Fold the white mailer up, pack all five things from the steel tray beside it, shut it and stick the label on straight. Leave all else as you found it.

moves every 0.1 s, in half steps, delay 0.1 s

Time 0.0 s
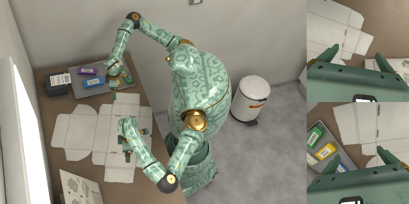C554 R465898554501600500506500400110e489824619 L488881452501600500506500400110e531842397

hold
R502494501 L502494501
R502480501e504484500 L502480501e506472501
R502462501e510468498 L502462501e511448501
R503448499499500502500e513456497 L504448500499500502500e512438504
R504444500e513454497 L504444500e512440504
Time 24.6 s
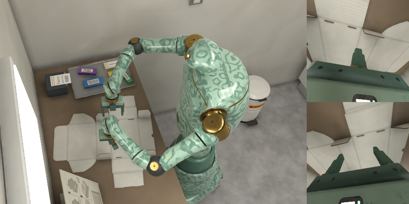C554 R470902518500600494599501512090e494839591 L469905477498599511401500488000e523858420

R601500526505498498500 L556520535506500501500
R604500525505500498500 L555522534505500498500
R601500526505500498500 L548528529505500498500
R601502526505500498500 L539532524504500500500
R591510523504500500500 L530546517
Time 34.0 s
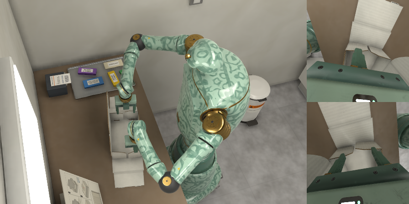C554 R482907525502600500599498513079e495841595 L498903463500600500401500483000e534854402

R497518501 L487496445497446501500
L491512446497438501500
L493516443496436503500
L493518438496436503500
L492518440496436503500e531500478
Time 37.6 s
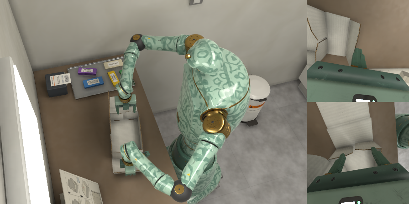C554 R483907525504600500599496513079e495841595 L491907436500600498512498401000e545847390

L504514453525500504500
L507526419525500504500
L506546420523500503500
L503562445519500503500
L499568479513500502500
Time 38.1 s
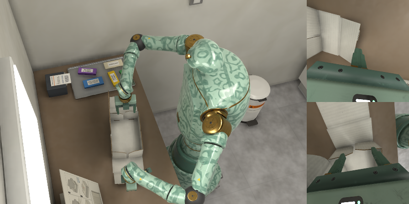C554 R483907525504600500599496513079e495841595 L493914422498598519512519403000e558847384

L499560502506500501500
L497538510
hold
L499502502500500500500
hold
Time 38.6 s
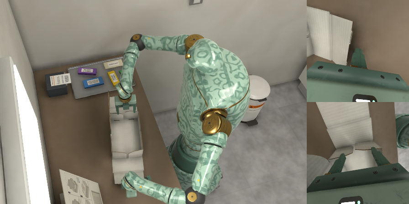C554 R483907525504600500599496513079e495841595 L493924422497597524512524404000e560852385

L498498504
L496494522
L493490541
L493472546502500501500
L494452544506500501500
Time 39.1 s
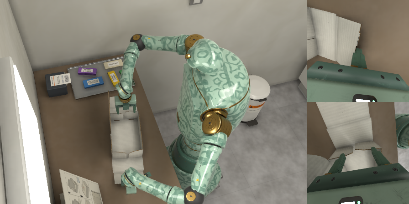C554 R483907525504600500599496513079e495841595 L492923426497597523512523404000e559852386

L494446553513502500500
L493448555518502500510
L493454550523500503500
L494464548530500504540
L492478556534500504535
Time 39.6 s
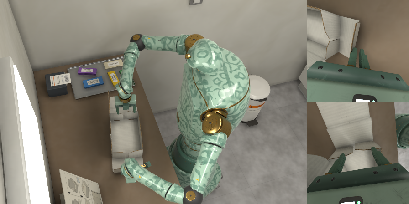C554 R483907525504600500599496513079e495841595 L491909439495593537511538408024e557850385

L492490565534500504535
L491498576528500503500
L491504581520500501513
L490504582
L491502576501502498489
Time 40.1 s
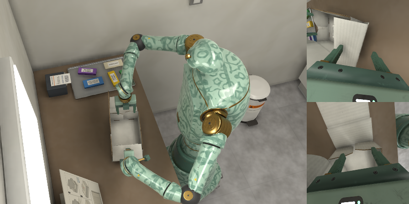C554 R483907525504600500599496513079e495841595 L489908457493581558510559420086e556855388

L496498567492502494500
L502500555484500487481
L507512535478500482500
L513530515472502475496
L514544503470504474500
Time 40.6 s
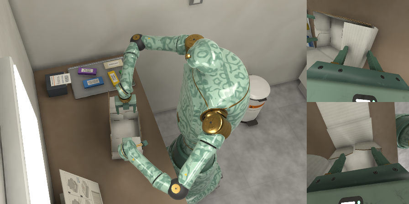C554 R483907525504600500599496513079e495841595 L489908470501588548515548413054e544857396

L513548502469506473500
L511542501468508475500
L510534498468508475495
L512522495470510476500
L512512490472510475487
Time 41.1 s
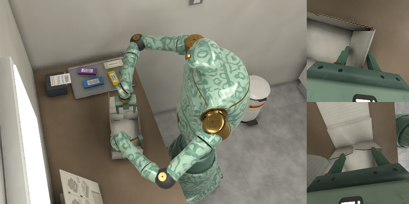C554 R483907525504600500599496513079e495841595 L493919470528594519517515403049e528855409

L511506487476510477500
L510502485481508479482
L509506487489506486500
L508508488495504493497
L501502489496500498490
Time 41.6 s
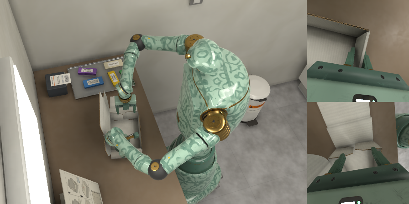C554 R483907525504600500599496513079e495841595 L495920468542591506512501401019e523853416

L500502491498500499491
L500500496498500499494
L500500496500500500494
L501500498500500500495
L501500498500498500495
